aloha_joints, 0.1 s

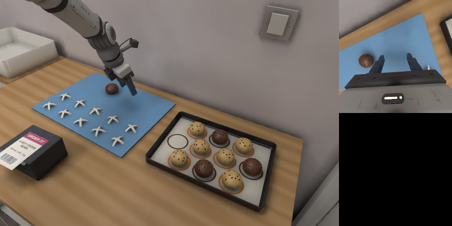R joints -13 50 82 -19 33 48, 742 121 85, 31 -11 -94, -33 -94 0, 64. Torso joints 556. Base. Camera 182 -363 558, 68 37 -63, 50 -86 4
[-0.234, 0.869, 1.437, -0.337, 0.577, 0.829, 0.58, 0.556, 0.000, 0.000, 0.000]

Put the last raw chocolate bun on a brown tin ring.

[-0.280, 0.965, 1.221, -0.188, 0.784, 0.736, 0.58, 0.556, 0.000, 0.000, 0.000]
